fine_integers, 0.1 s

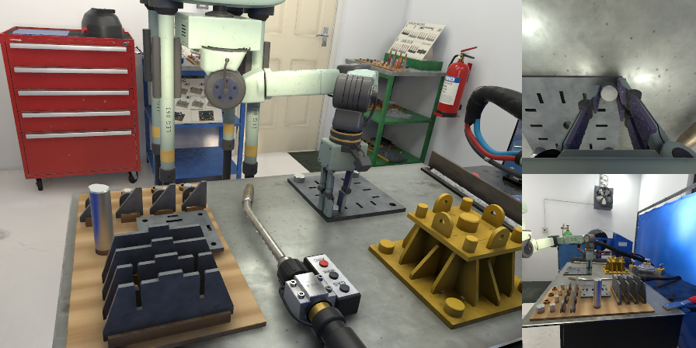R 634 136 39, 0 0 -100, -1 -100 0, 26. Base. Camera 1265 -314 432, -84 36 -40, 36 93 8
63386,13574,3878,31376,-125,38,2619,0,0,0

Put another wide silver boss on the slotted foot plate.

63387,13575,3754,31364,-131,38,3938,5,1,2
